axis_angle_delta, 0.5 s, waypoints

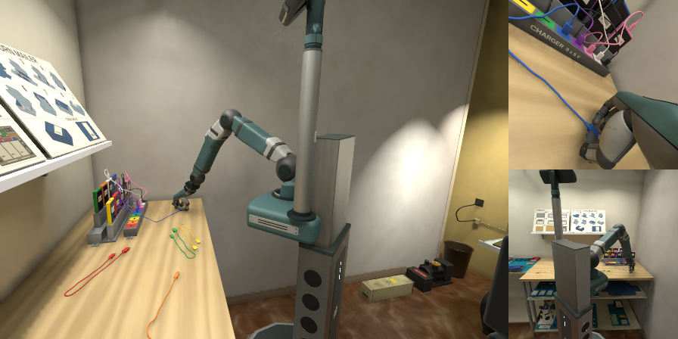R 683 0 -3, 4 -10 -99, 99 12 2, 7, tips 18 31 106, 18 63 107, 6 43 74. Base. Camera -320 871 501, 52 -83 -20, -84 -53 3

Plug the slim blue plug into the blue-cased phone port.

position: 0.1 0.0 -0.4; rotation: -0.49 -0.78 -0.39 0.2; gripper: 0.0; thumb: 0.0 0.4 -0.1; index: 0.1 -0.5 -0.1; middle: 0.0 0.0 -0.3
base: 0.0 0.0 0.0
